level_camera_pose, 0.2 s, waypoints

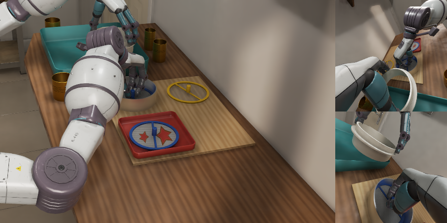R -62 768 1337, 10 99 4, 57 -9 82, 4, tips 22 43 153, 30 66 153, 6 69 155. L -140 652 1500, 3 100 -2, -86 3 51, 119, tips 22 19 149, 30 -136 149, 6 -135 154. Camera 1610, 4 53 85, 100 -7 0
R484692584510599504557491582004t500500500i500500500m500500500 L465663625503600498414503551119t500500500i500500500m500500500

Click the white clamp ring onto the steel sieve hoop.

R485690584510599504557491582008t500497500i500504500m500503500 Lt497478503i498528506m501524503
